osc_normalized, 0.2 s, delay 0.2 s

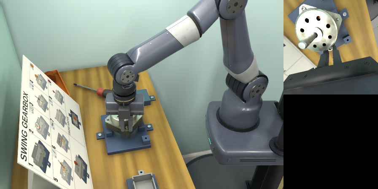R 477 183 84, 0 -1 -100, -100 2 0, 14. Base. Camera 417 885 791, 1 -77 -63, -100 0 -1

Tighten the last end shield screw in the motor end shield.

[-0.009, -0.002, 0.001, 0.012, 0.002, 0.461, 0.88, 0.000, 0.000, 0.000]
